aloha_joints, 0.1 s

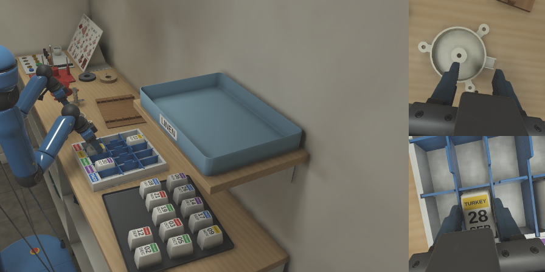R joints -41 1 118 -17 -97 36, 433 6 69, 44 0 -90, 0 -100 0, 52. L joints 30 -7 135 12 -108 -24, 398 350 111, 39 0 -92, 0 -100 0, 55. Torso joints 712. Base. Camera 21 -1544 1141, 45 71 -54, 86 -51 6
[0.526, -0.118, 2.351, 0.208, -1.877, -0.427, 0.58, -0.713, 0.010, 2.051, -0.290, -1.701, 0.620, 0.56, 0.712, 0.000, 0.000, 0.000]

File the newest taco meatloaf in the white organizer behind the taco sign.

[0.526, -0.118, 2.351, 0.208, -1.877, -0.428, 0.58, -0.713, 0.013, 2.057, -0.290, -1.709, 0.617, 0.65, 0.712, 0.000, 0.000, 0.000]
